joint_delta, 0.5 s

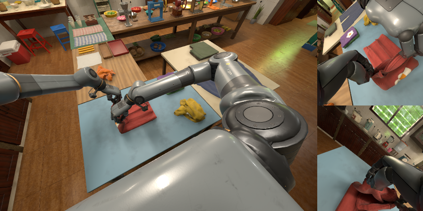R joints 61 55 -83 117 90 -26 -28, 443 35 144, 1 22 -97, -1 97 22, 0, tips 15 43 121, 24 57 124, 6 57 125, -13 51 121. L joints 97 33 -129 67 -21 41 101, 584 35 141, -1 26 -96, 1 96 26, 0, tips 17 -50 118, 24 -56 124, 6 -56 124, -13 -51 121. Torso joints 706. Base. Camera 113 -35 688, 49 -25 -83, -46 -89 0

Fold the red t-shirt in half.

R500499501498502499501500t505526487i499482492m500490495r500500500 L499501501499501500497500t504484491i499516493m500509496r500500500
